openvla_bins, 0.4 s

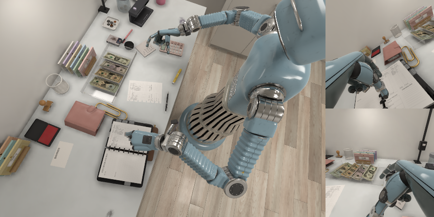R -30 -366 1001, -27 80 53, -94 -33 2, 73, tips 17 22 126, 16 155 128, 7 69 82, -10 63 72, -21 61 63. L -118 140 788, -8 28 96, 99 16 3, 21, tips 17 -58 128, 16 -120 127, 6 -70 81, -9 -63 72, -20 -60 62. Camera 1700, 9 -32 -94

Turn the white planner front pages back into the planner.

128 128 128 128 128 128 173 128 128 128 128 128 128 128 128 128 128 128 128 128 128 128 120 188 112 160 126 81 47 128 128 128 128 128 128 128 128 128 128 128 128 128 128 128
